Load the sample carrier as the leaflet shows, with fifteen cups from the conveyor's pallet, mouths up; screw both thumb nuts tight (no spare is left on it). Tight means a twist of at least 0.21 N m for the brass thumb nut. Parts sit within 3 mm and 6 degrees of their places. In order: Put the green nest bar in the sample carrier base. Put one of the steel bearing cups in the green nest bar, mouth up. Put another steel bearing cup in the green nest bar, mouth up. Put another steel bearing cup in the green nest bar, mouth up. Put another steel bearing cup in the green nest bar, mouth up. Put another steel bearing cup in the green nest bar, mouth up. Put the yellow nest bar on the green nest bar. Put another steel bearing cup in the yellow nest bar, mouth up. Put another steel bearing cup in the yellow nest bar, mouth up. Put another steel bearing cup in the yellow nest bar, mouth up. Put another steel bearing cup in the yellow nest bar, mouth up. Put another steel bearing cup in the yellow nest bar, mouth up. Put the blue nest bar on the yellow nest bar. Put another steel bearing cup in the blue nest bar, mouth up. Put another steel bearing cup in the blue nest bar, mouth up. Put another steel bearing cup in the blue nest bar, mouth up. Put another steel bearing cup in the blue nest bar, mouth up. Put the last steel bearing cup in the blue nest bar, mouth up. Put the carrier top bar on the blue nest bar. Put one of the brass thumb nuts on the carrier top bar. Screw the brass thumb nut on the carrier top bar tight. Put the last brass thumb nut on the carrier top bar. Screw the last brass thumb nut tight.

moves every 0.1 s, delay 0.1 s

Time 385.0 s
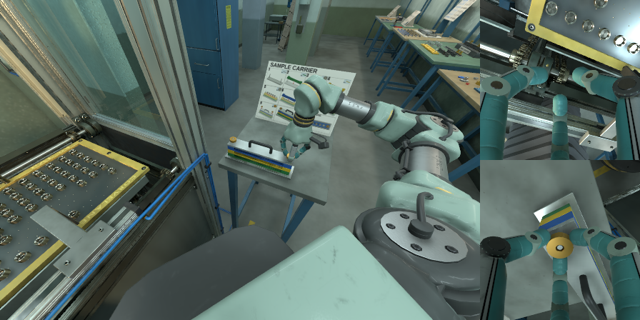C547 R547604352500600500400500496026t500479646i518510646m482511646e609557320 L357573246500600500453500588032t500524647i521488647m480488647e361539181 E473547

R501499499500575500500
R500499499500572500500e497507502
R500499499500552500500
R501498499500530500500
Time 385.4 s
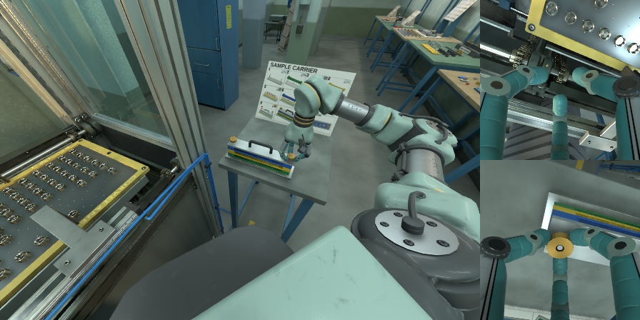C547 R547604352500600500428500570025t500479646i518510646m482511646e608560320 L357573246500600500453500588032t500524647i521488647m480488647e361539181 E473547

Rt500505498i494498497m506495497
Rt500504498i495498498m505496498
hold
hold
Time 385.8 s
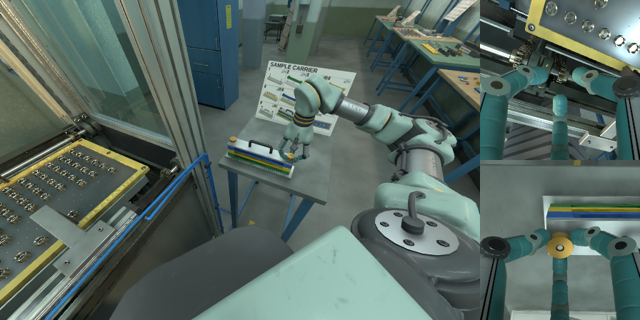C547 R547604352500600500441500581026t500479646i518510646m482511647e608560320 L357573246500600500453500588032t500524647i521488647m480488647e361539181 E473547

R501499499500499500500t500502499i497499499m502498499
R501499499500495500500t500500501i499500500m501500500
R501499499500483500500t500499500i501501500m499501500
R501499499500469500500t500497500i503501500m498501500
R500499499500452501500
